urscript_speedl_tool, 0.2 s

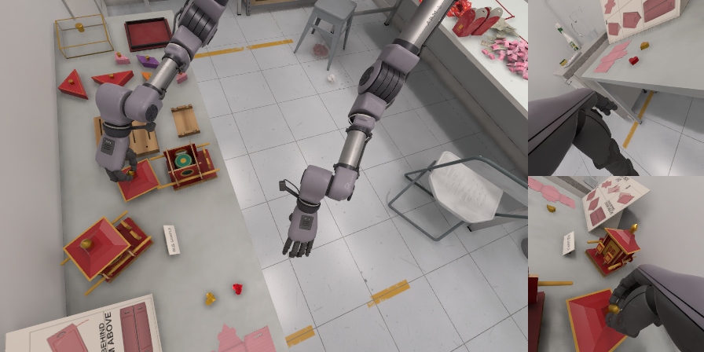R -336 690 319, 0 100 0, -33 0 -94, 14, tips 15 32 124, 22 61 125, 5 62 125, -11 40 60, -27 37 55. L 163 755 156, 0 100 0, 17 0 99, 96, tips 15 12 123, 26 -105 124, 5 -106 125, -16 -106 122, -40 -102 103. Base. Camera 1570, 9 90 42, 99 -10 0

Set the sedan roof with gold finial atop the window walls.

speedl(in_tool([-0.011, 0.020, -0.036, 0.00, 0.00, 0.00]), a=5) # right
rq_move(255) # right
set_thumb([0.000, 0.006, 0.004]) # right
set_index([0.000, -0.007, 0.001]) # right
set_middle([0.000, -0.006, 0.001]) # right
set_ring([0.000, 0.005, -0.005]) # right
set_little([0.000, 0.000, -0.005]) # right
speedl(in_tool([0.000, 0.000, 0.000, 0.00, 0.00, 0.00]), a=5) # left
rq_move(0) # left
set_thumb([0.000, 0.000, 0.000]) # left
set_index([0.000, 0.000, 0.000]) # left
set_middle([0.000, 0.000, 0.000]) # left
set_ring([0.000, 0.000, 0.000]) # left
set_little([0.000, 0.000, 0.000]) # left
set_base([0.000, 0.000, 0.00])
